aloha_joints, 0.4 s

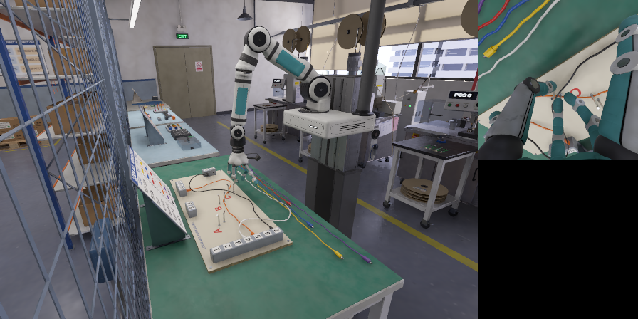R joints 14 46 125 4 9 -21, 436 -88 893, 1 1 -100, 100 6 1, 21, tips 0 -19 147, 113 -36 129, 11 15 147, -11 15 147, -110 -35 132. Torso joints 856. Base. Camera 883 987 1443, -36 -86 -36, -92 40 -4
[0.239, 0.810, 2.176, 0.075, 0.152, -0.370, 0.13, 0.000, -0.019, 0.147, 0.113, -0.036, 0.129, 0.011, 0.015, 0.147, -0.011, 0.015, 0.147, -0.110, -0.035, 0.132, 0.856, 0.000, 0.000, 0.000]

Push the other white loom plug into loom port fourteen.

[0.489, 0.815, 2.178, 0.008, 0.145, -0.597, 0.13, 0.000, -0.019, 0.147, 0.113, -0.037, 0.129, 0.011, 0.014, 0.146, -0.011, 0.015, 0.147, -0.112, -0.037, 0.129, 0.856, 0.000, 0.000, 0.000]
